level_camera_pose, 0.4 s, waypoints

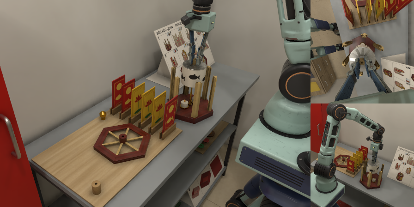R 174 440 997, 1 100 0, -84 0 54, 17. Base. Camera 1501, 2 55 84, 100 -4 0
R543610499501600500416500554017 B500500500

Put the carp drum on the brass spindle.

R544623499501600500416501554010
